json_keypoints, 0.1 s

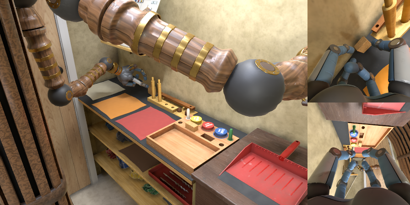R 643 -412 1089, -7 64 -76, -76 46 46, 35, tips 0 -28 179, 28 0 179, 0 27 179, -27 0 179. L 716 414 889, 77 -16 -61, -20 -98 1, 70, tips 0 64 179, 32 0 179, 0 -25 179, 26 0 114. Base. Camera -171 -857 1531, 54 71 -46, 78 -63 -5
{"right": {"points": [650.8, -489.3, 1180.6, 663.8, -425.2, 1076.3, 621.8, -399.4, 1101.5], "thumb": [0.0, -27.6, 179.0], "index": [27.7, 0.0, 179.1], "middle": [-0.1, 27.3, 178.6], "ring": [-27.5, -0.1, 178.9]}, "left": {"points": [623.2, 434.0, 962.5, 706.8, 370.4, 889.2, 724.9, 458.4, 888.4], "thumb": [0.0, 64.3, 179.1], "index": [31.9, 0.0, 178.9], "middle": [0.2, -25.1, 178.9], "ring": [26.0, 0.0, 113.7]}, "base": [0.0, 0.0, 0.000]}

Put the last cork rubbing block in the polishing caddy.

{"right": {"points": [651.2, -489.5, 1180.3, 664.1, -425.3, 1076.0, 622.3, -399.7, 1101.2], "thumb": [0.0, -27.9, 178.3], "index": [27.4, 0.0, 178.4], "middle": [-0.1, 26.6, 178.6], "ring": [-27.0, -0.1, 178.1]}, "left": {"points": [636.3, 431.7, 953.0, 720.1, 368.3, 879.7, 737.9, 456.4, 879.0], "thumb": [0.0, 64.5, 179.1], "index": [31.8, 0.0, 178.9], "middle": [0.2, -25.2, 179.3], "ring": [26.1, 0.0, 113.7]}, "base": [0.0, 0.1, 0.000]}
